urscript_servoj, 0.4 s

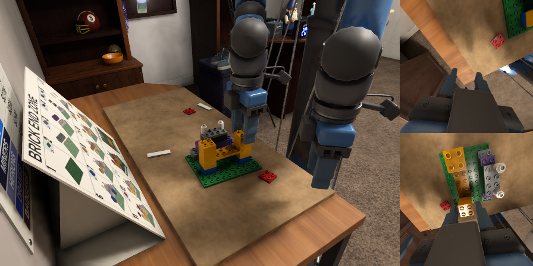R joints -50 31 69 0 -99 57, 425 193 102, 0 0 -100, -13 -99 0, 43. L joints 28 4 109 0 -113 -71, 404 391 109, 0 0 -100, -68 -74 0, 43. Torso joints 740. Base. Camera 776 605 446, -41 -74 -54, -86 51 -4
servoj([-0.8708, 0.5323, 1.2006, -0.0029, -1.7338, 0.9988]) # right
rq_move(137) # right
servoj([0.4928, 0.0663, 1.8983, -0.0035, -1.9649, -1.2367]) # left
rq_move(137) # left
set_torso([0.740])
set_base([0.000, 0.000, 0.0000])

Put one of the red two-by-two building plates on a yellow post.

servoj([-0.8420, 0.4856, 1.3918, -0.0024, -1.8762, 0.9522]) # right
servoj([0.4043, 0.0308, 1.9407, -0.0045, -1.9721, -1.2927]) # left
set_base([0.000, 0.000, 0.0001])
